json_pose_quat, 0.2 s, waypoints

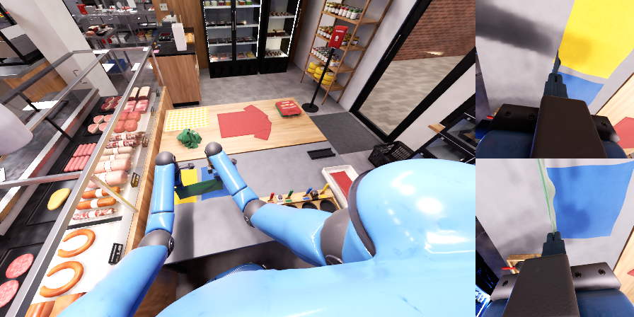R 581 -102 203, -1 -1 -100, 100 -9 -1, 2. L 599 100 203, -1 0 -100, 100 -9 -1, 2. Base. Camera 102 -27 938, 60 -23 -77, -36 -93 0
{"right": {"position": [0.581, -0.102, 0.203], "rotation": [0.001, -0.738, -0.675, 0.005], "gripper": 0.002}, "left": {"position": [0.599, 0.100, 0.203], "rotation": [0.001, -0.739, -0.674, 0.004], "gripper": 0.002}, "base": [0.000, 0.000, 0.000]}

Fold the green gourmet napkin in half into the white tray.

{"right": {"position": [0.580, -0.101, 0.203], "gripper": 0.000}, "left": {"gripper": 0.000}, "base": [0.006, -0.032, -0.032]}
